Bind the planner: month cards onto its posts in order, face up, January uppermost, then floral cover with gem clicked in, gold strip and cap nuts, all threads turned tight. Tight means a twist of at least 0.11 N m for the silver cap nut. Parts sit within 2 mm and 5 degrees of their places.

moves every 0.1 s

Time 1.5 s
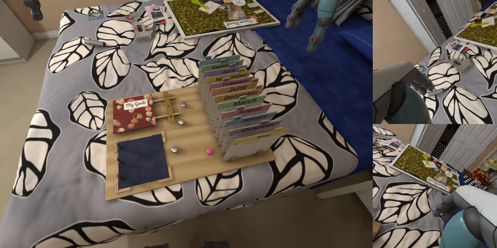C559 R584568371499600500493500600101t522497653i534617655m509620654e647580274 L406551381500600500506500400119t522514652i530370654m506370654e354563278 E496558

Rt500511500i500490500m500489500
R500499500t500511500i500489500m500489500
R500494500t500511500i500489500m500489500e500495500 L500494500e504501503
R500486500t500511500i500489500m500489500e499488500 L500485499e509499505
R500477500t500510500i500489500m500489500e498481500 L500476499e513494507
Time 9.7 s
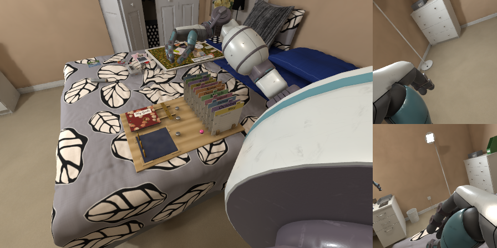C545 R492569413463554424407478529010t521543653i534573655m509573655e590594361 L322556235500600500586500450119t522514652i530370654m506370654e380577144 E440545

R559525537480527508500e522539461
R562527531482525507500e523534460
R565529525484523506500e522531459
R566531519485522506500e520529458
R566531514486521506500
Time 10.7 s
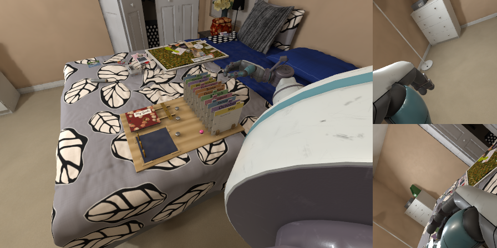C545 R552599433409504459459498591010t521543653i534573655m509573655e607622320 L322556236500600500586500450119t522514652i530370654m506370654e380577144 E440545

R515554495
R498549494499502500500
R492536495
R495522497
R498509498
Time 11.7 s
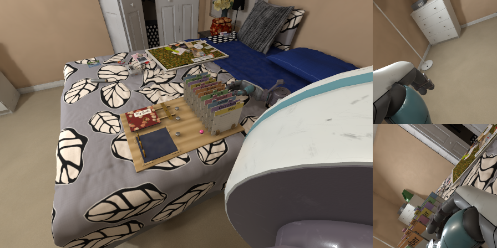C545 R554621431406500465465501594010t521543653i534573655m509573655e603630313 L322556236500600500586500450119t522514652i530370654m506370654e380577144 E440545

R481498495
R485499494t500502500i500498500m500498500
R491500496t500505500i500494500m500495500
R495501498m500496500
Rt500505500i500494500m500496500
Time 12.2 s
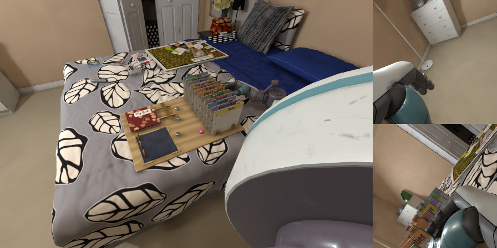C545 R547620429406500466466502594003t521546653i534570655m509569654e602632309 L322555236500600500586500450119t522514652i530370654m506370654e380577144 E440545

Rt500501500i500497500m501500500
Rt501507498i499497499m500498499
Rt501514495i498494497m500495497
Rt502519493i498492496m499492496
R500498500
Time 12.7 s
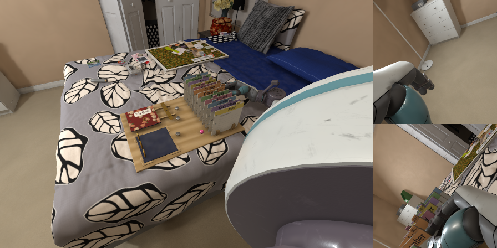C545 R547620429406500466466502594000t522549653i534567655m509567654e602632309 L322555236500600500586500450119t522514652i530370654m506370654e380577144 E440545

R501491500i498490496m499492496
R501482500
R502470500
R502460501
R501447501
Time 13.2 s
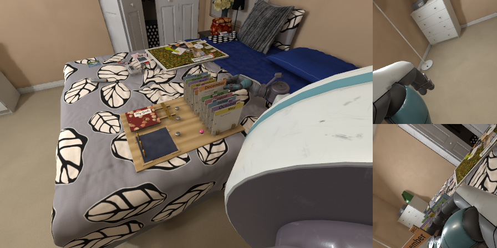C545 R548609429406500466466502594000t522549653i534567654m509567654e605629310 L322555236500600500586500450119t522514652i530370654m506370654e380577144 E440545

R498439499
R491434495
R483435492e515484507
R474439487497500499500e517483505
R469448483494501497500e520481503
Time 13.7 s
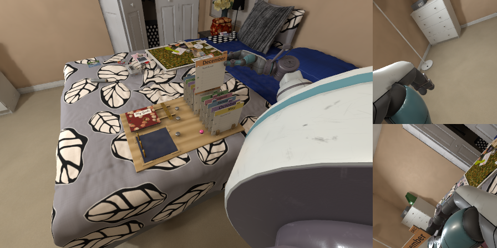C545 R542577426406501466466504594000t522549653i534567654m509567654e613621314 L322556236500600500586500450119t522514652i530370654m506370654e380577144 E440545

R467473479487501493500
R467499477480502489500
R467514476476503487500
R467516477476503487500
R467516477476502486500
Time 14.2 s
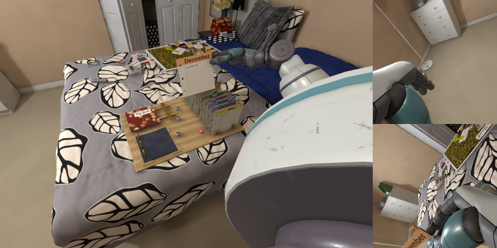C545 R524574414406507468473540588000t522549653i534566654m509567654e628607312 L322555236500600500586500450119t522514652i530370654m506370654e380577144 E440545

R467516477476502486500
R467516477476502486500
R467516477476502486500
R466516477476502485500
R466515477476502485500
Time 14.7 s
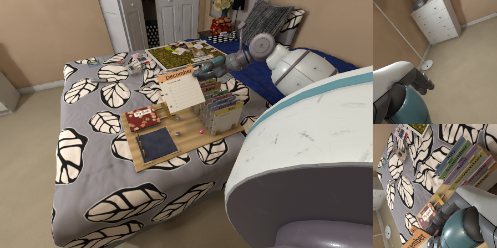C545 R507583402407516466491578562000t521549653i534566654m509567654e636587322 L322555236500600500586500450119t522514652i530370654m506370654e380577144 E440545

R466517477476502486500e494459538
R465521477476502486500
R464532478477502486500
R463543479479501487500
R465551481483501490500
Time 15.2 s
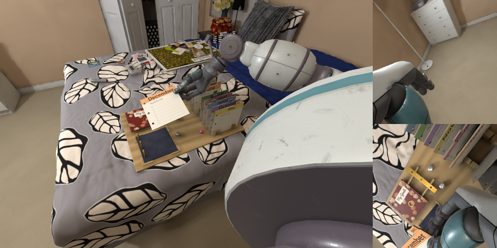C545 R489597390411523460513596525000t521549653i534566654m509567654e630569341 L322555236500600500586500450119t522514652i530370654m506370654e380577144 E440545

R469552484487501492500
R477546488491501494500e481484525
R485538492494501496500e485486519
R492528496e490490512
R496521498i498492497e495495506
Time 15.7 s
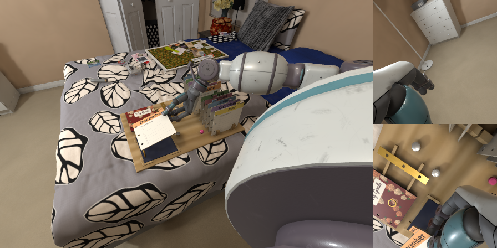C545 R478618384413524458522597510000t521549653i534566654m509567654e621562353 L322555236500600500586500450119t522514652i530370654m506370654e380577144 E440545

R499511499e496499503
R500504500e500500500
hold
hold
hold
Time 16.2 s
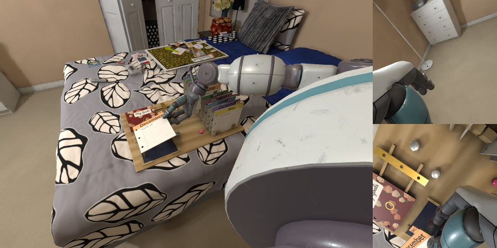C545 R477622384413525458522597510000t521549653i534566654m509567654e621561354 L322556236500600500586500450119t522514652i530370654m506370654e380577144 E440545

hold
R499504500499499500500
R499508501498499500500
R499509501
R500508501
